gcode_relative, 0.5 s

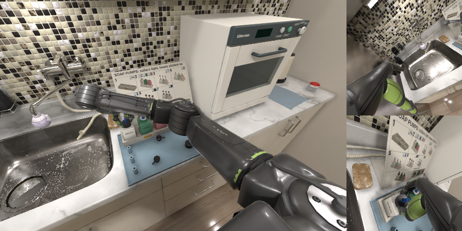R 593 -59 976, 0 0 -100, 53 -85 0, 31, tips 12 24 124, 25 68 125, 7 71 125, -10 43 56, -22 41 51. L 363 421 1269, 0 0 -100, -100 0 0, 96, tips 15 12 123, 21 -106 124, 4 -106 125, -13 -107 122, -28 -104 102. Base. Head -28 41. Camera 97 -37 1405, 66 -36 -66, -47 -88 0

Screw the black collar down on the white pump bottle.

T1 G91 G1 X0.4 Y-0.7 Z0.2 A0.0 B0.0 C0.0 S34.7
T1 M100 (thumb) -13.6 -38.5 14.4
T1 M100 (index) 3.9 22.0 5.7
T1 M100 (middle) 0.9 22.3 7.6
